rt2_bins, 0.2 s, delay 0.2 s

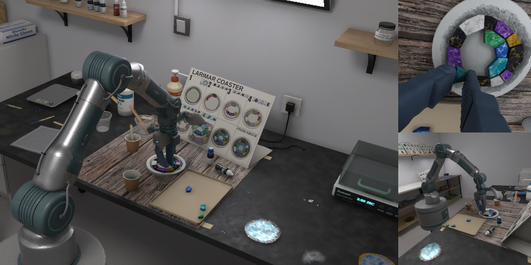R 599 -182 42, 6 -3 -100, 89 -44 6, 14. Base. Camera -878 -606 1034, 85 18 -49, 24 -97 5

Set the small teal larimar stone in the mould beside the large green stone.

0 134 136 125 135 133 75 226 128 128 128
